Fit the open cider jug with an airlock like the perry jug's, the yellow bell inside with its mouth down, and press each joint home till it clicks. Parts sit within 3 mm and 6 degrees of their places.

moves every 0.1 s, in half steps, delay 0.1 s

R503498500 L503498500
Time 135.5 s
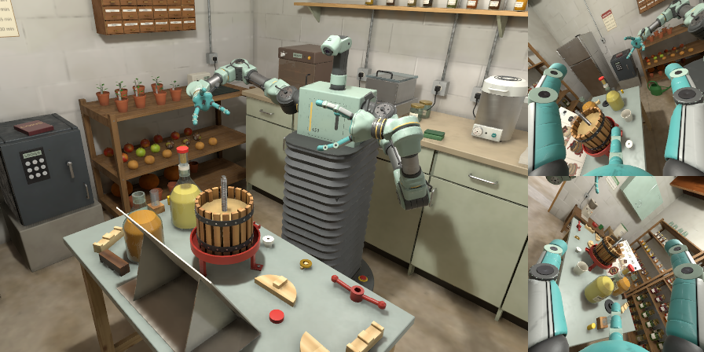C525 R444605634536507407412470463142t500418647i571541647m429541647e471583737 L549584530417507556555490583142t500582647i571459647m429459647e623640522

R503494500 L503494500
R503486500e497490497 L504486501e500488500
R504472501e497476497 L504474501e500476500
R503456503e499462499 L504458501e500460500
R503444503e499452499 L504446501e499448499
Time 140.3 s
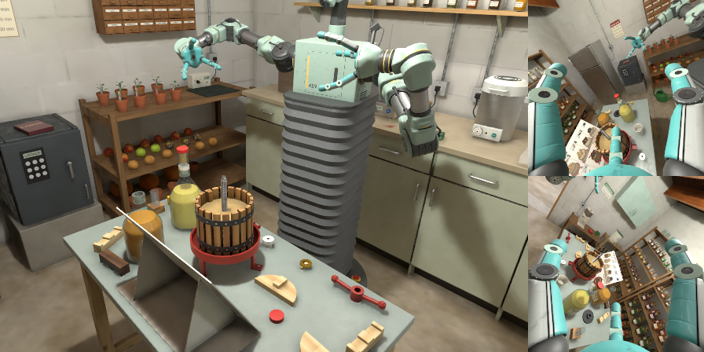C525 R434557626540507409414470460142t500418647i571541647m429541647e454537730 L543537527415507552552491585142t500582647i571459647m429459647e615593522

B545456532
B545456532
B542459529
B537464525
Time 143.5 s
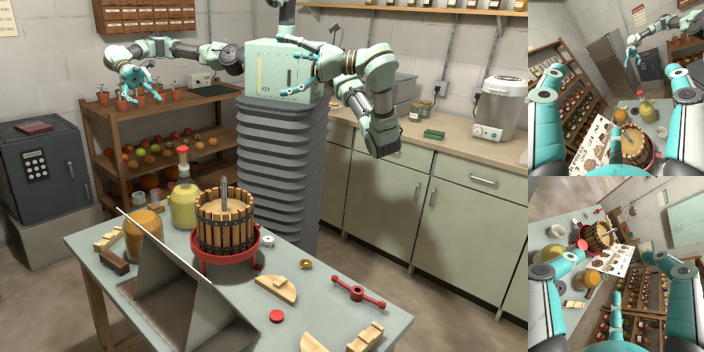C525 R400577578564541435457449426085t500444647i542524647m458524647e386551683 L516537513408507538537490592142t500582647i571459647m429459647e590594520

R525504472506486551500t500508500i489494500m511494500
R527502473505486552500t500511500i495497500m505497500
R529500470503488551500t500512500i495497500m505497500
R531498469503488551500t500512500i497498500m503498500
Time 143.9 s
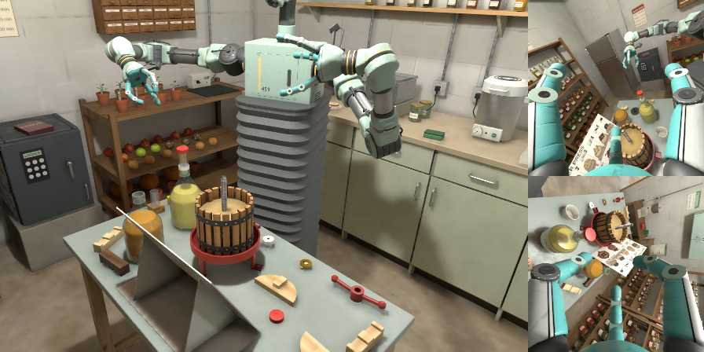C525 R403579574556559442479442421061t500455647i530518647m470518647e383558676 L516538513408507538537490592142t500582647i571459647m429459647e590594520

R537500463502488549500t500502500i495497499m505497499
R541500462500488551500t500511497i483490494m517490494
R546502456500488551500t500503499i497498499m503498499
R553504452500486551500t500512497i490494496m510494496
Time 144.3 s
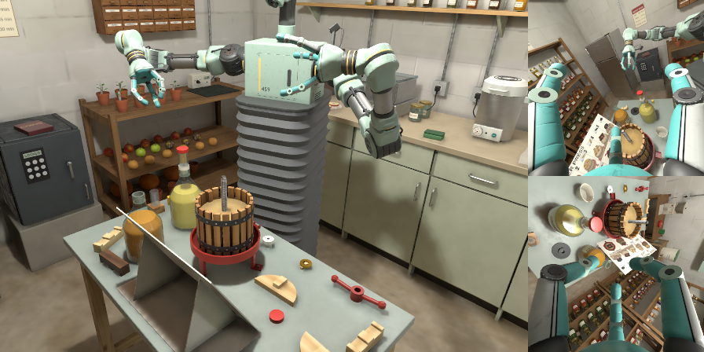C525 R408580568541573446501440420045t500464646i524514646m476514646e380564665 L516537513408507538537490592142t500582647i571459647m429459647e590594520

R563504447499484550500t500499502i509505503m492505503
R570506443497480548500
R580510441497478548500t500496502e502490370
R589514439496476547500i504502501
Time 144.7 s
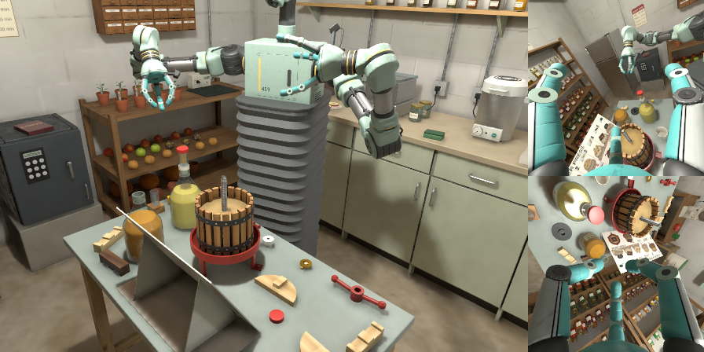C525 R416581560524582449524443421040t500470646i524513646m477513646e379566647 L516538513408507538537490592142t500582647i571459647m429459647e590594520

R601520437497474545500m498501500
R614526436497470542500
R623534438500468540500
R628542441502468535500
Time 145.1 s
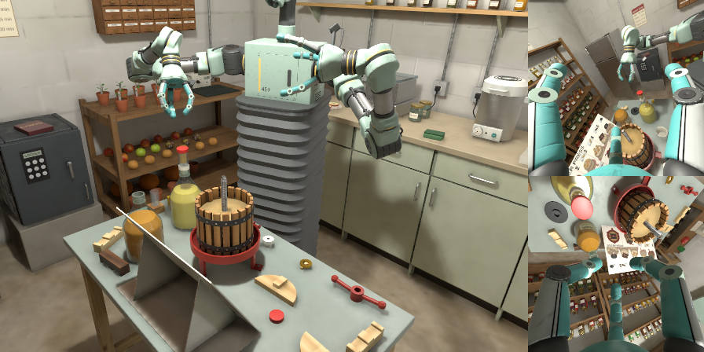C525 R431585549510586450548452427047t500469647i527515647m473516647e381564625 L516538513408507538537490592142t500582647i571459647m429459647e590594520

R630548448504468532500
R631554455506470528500
R631560461509470525500
R628566467509472523500
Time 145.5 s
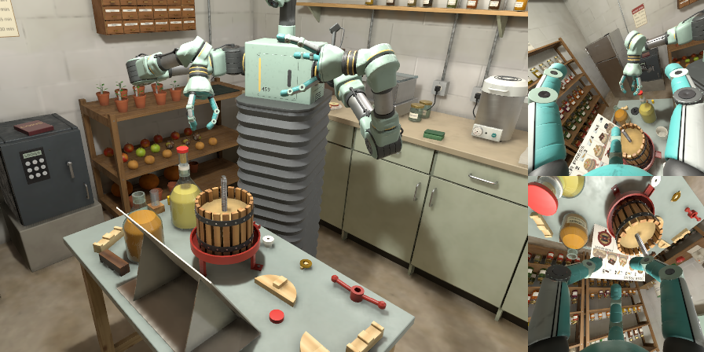C525 R451592540502588453568464436047t500469647i527515647m473516647e391561600 L516538513408507538537490592142t500582647i571459647m429459647e590594520

R627572471510476518500
R624576474513478515500
R621580477514482511500
R617586481516486510500e608536419
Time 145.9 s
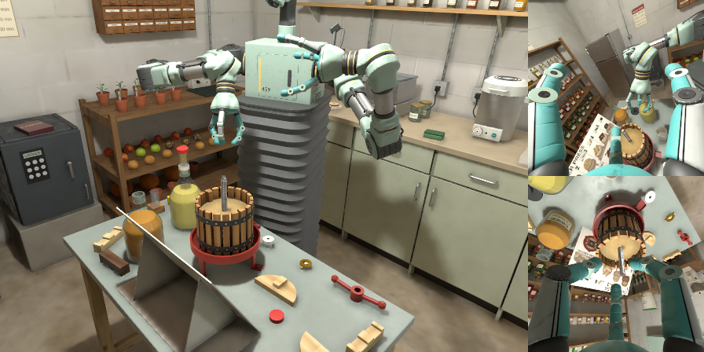C525 R472604535499591458580476445047t500469647i527515647m473516647e407563580 L516538513408507538538490592142t500582647i571459647m429459647e590594520

R613592482518490507500e608544430
R609596484521494504500
R602604482524500501500
R593610482527506498500
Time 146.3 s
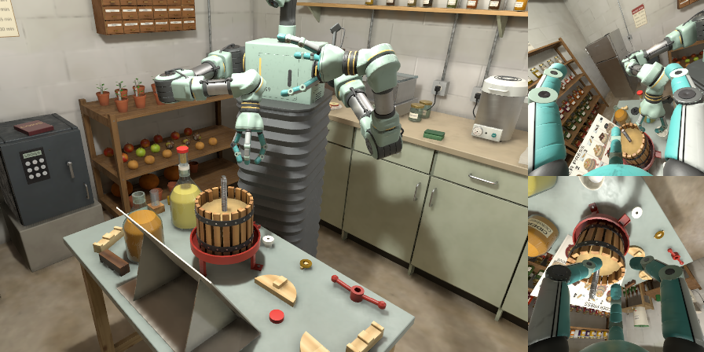C525 R490619531496595468585486449047t500469647i527515647m473516647e425569567 L517538513408507538537490592142t500582647i571459647m429459647e590594520

R573616480528516494500
R552622478531524491500
R532630481532530490500
R520634483530530490500
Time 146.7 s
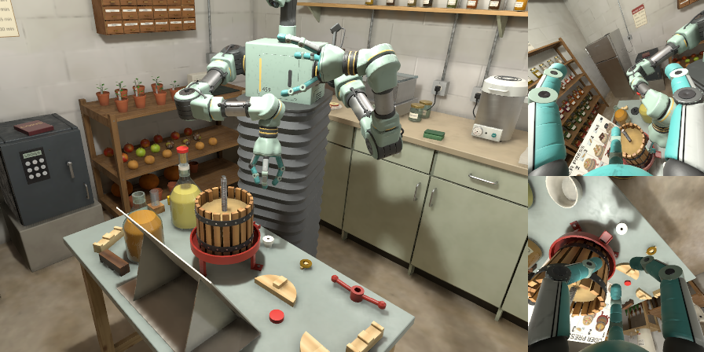C525 R503638528497599484581493441047t500469647i527515647m473516647e440582563 L517538512408507538537490592142t500582647i571459647m429459647e590594520

R511634489524524493500
R506630494516516496500
R503608500
R500582503501504499500
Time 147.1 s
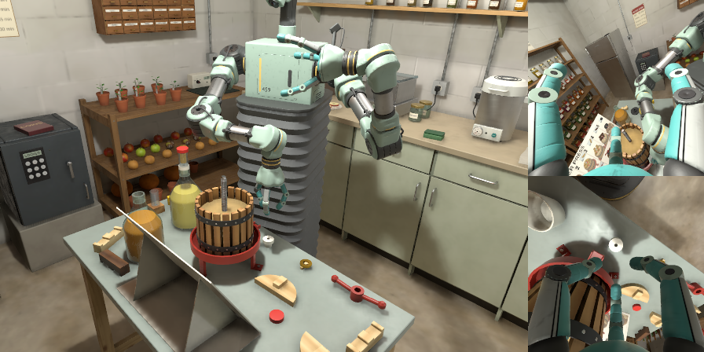C525 R506659525499600499571500430047t500469647i527515647m473516647e449596566 L516538513408507538537490592142t500582647i571459647m429459647e590594519

R500546503
hold
hold
hold
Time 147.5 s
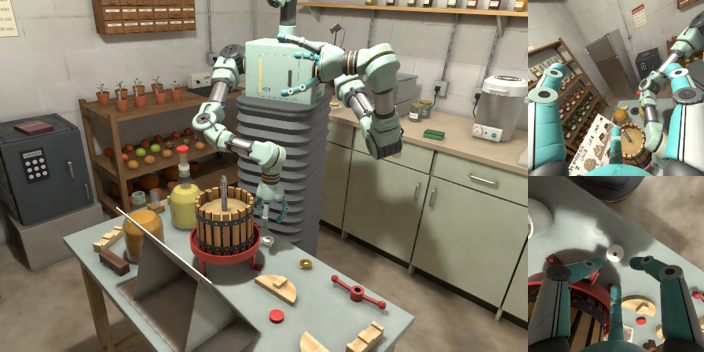C525 R506670525500600500570500429047t500469647i527515647m473516647e452602569 L516538513408507538537490592142t500582647i571459647m429459647e590594520

hold
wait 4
R497496506
R497494506
hold
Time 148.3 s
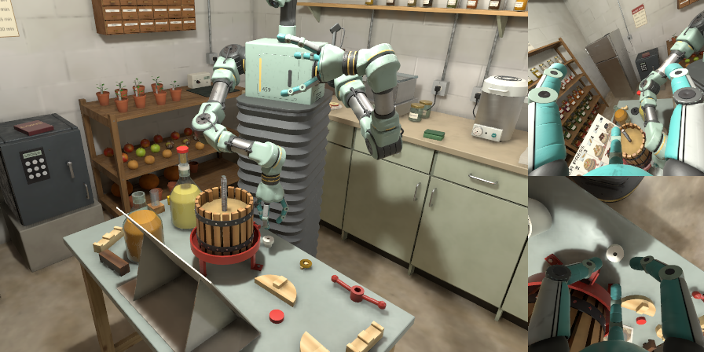C525 R506670526500600500570500429047t500469647i527515647m473516647e452602569 L516538513408507538538490592142t500582647i571459647m429459647e590594520

hold
hold
R499510501
R497526503
R497548503
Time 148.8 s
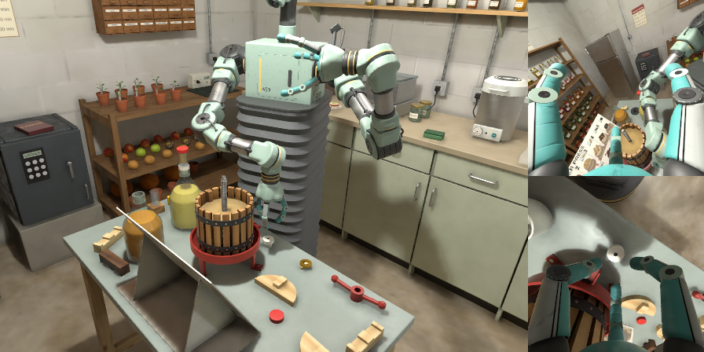C525 R506670526500600500570500429047t500469647i527515647m473516647e451602569 L516538513408507538538490592142t500582647i571459647m429459647e590594520

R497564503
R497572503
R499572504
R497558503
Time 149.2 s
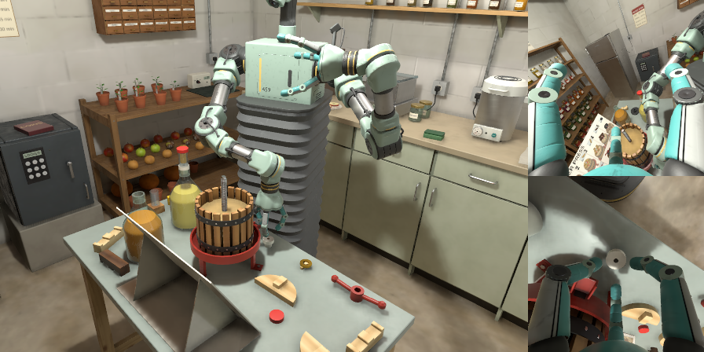C525 R506679526500600500570500429047t500469647i527515647m473516647e454607571 L516538513408507538537490592142t500582647i571459647m429459647e590594520

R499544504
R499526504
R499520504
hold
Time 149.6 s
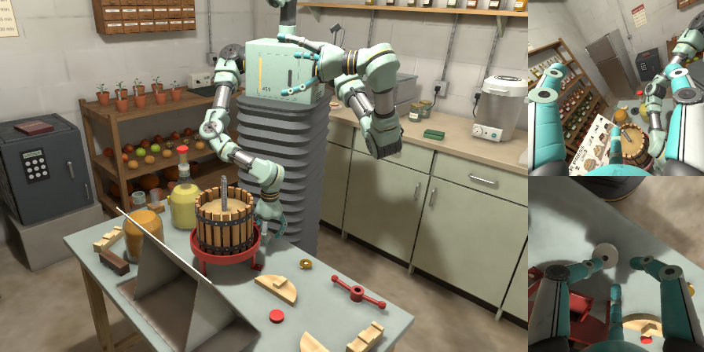C525 R506686526499600501570501429046t500470646i527515647m473516647e457610573 L516537513408507538538490592142t500582647i571459647m429459647e590594519

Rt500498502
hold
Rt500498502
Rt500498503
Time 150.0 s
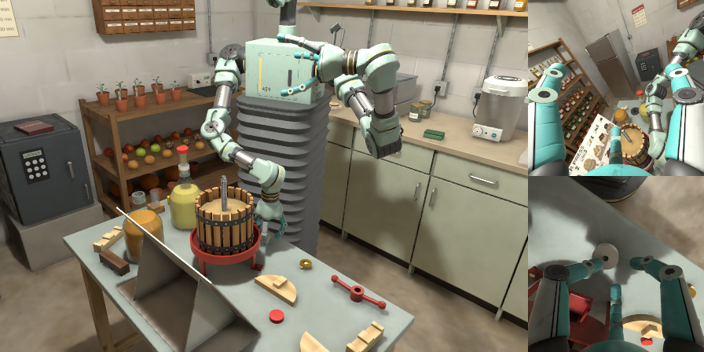C525 R506686526499600502570502429046t500469645i527515647m473516647e458610572 L516538513408507538538490592142t500582647i571459647m429459647e590594520

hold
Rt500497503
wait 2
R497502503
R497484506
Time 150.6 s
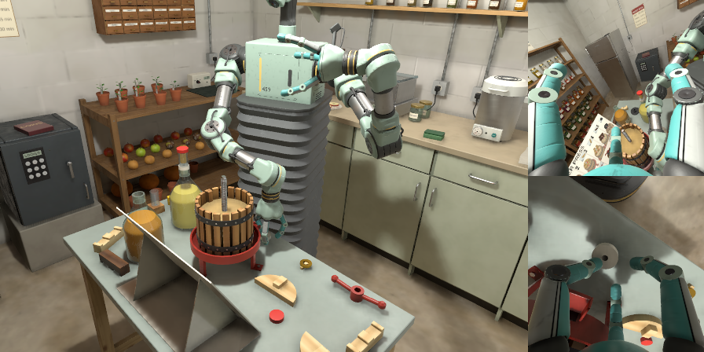C525 R506686525498600502570502429047t500469646i527515647m473516647e458610572 L516537513408507538537490592142t500582647i571459647m429459647e590594520

R494466511496490496500
R493452518497480497500
R490452527497466497500t500501499
R487466533499458499500
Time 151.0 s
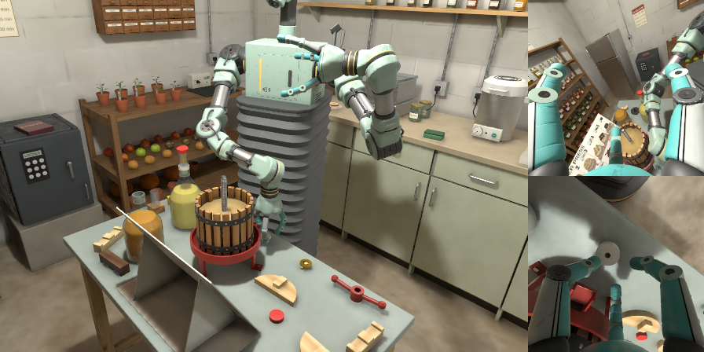C525 R505681527500600500575501433048t500466648i527515647m473516647e454609572 L516538512408507538537490592142t500582647i571459647m429459647e590594519

R487480533500456500500t500502499
R489488526500462500500t500501499
R494492517500476500500
hold
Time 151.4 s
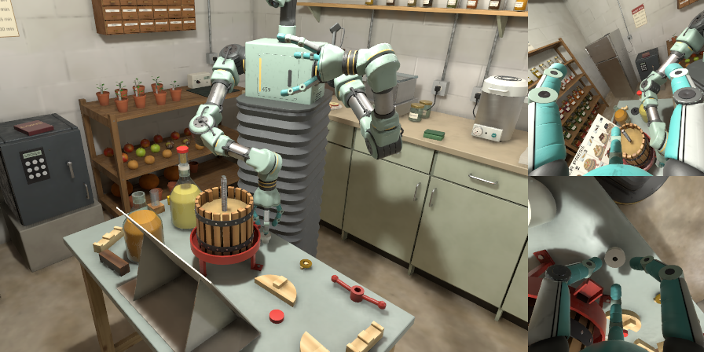C525 R504678531500600500588500452047t500468647i527515647m473516647e448606572 L516537513408507538538490592142t500582647i571459647m429459647e590594519

hold
R499496504500498500500
hold
hold
hold
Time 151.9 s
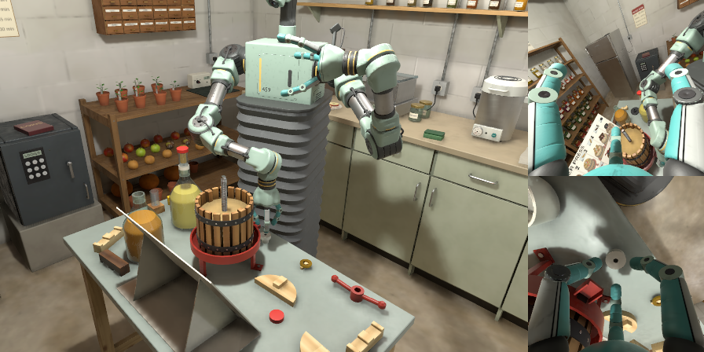C525 R504678532500600500589500455047t500468646i527515647m473516647e447605572 L516538513408507538537490592142t500582647i571459647m429459647e590594520

R499510501t500498500i502502500m498501500
R499522501
R499538501t500498500
R500548503
